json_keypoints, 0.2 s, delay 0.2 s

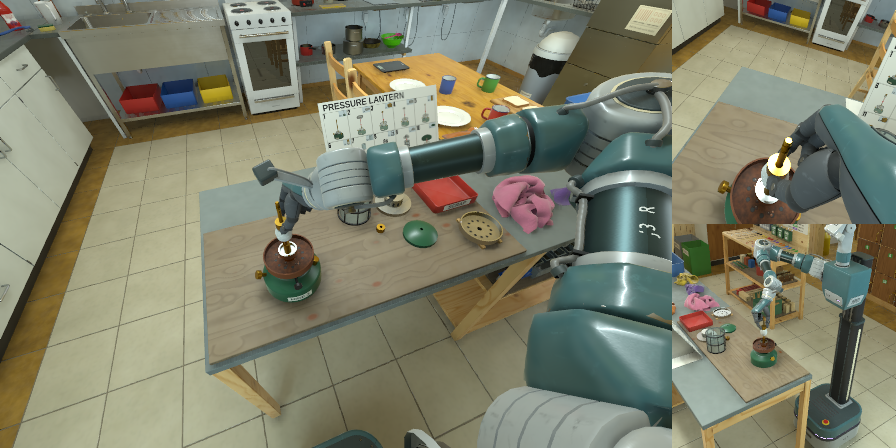R 509 -54 225, 4 42 -91, 100 -8 1, 10, tips 15 28 124, 15 63 124, 6 44 67, -10 40 59, -21 40 54. Base. Head -20 48. Camera 127 -31 626, 63 -23 -74, -34 -94 0
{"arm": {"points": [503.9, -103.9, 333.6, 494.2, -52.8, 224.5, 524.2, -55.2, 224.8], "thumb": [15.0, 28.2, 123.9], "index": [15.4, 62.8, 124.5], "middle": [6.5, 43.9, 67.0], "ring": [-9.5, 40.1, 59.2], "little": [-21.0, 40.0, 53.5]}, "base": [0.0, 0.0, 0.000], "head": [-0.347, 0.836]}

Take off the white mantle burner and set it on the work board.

{"arm": {"points": [503.8, -104.8, 423.8, 499.3, -54.1, 314.7, 519.2, -55.7, 314.9], "thumb": [15.6, 41.7, 120.3], "index": [16.9, 52.7, 121.5], "middle": [6.5, 43.9, 64.0], "ring": [-9.5, 41.1, 57.2], "little": [-21.1, 41.0, 51.6]}, "base": [0.0, -0.1, 0.000]}
